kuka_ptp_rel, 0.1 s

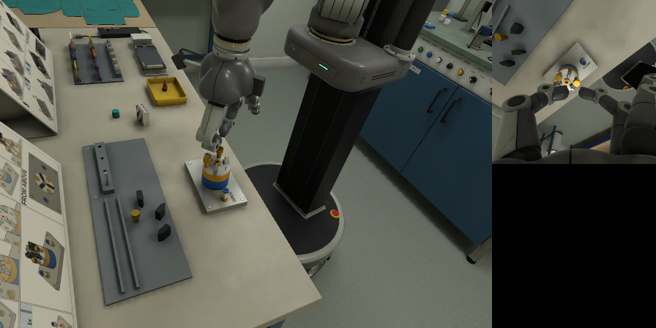R joints -42 29 -25 106 2 55 140, 547 194 966, 1 0 -100, -83 -56 -1, 16, tips 0 -21 158, 30 121 160, 0 18 160, -30 125 157. Torso joints 774. Base. Camera 841 601 1357, -51 -55 -66, -81 56 16

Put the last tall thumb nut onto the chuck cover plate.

PTP_REL {A1 1.93, A2 0.12, A3 2.18, A4 -1.16, A5 -1.47, A6 0.53, A7 -8.15}
SET_index({index_x 0.0, index_y 2.1, index_z -1.0})
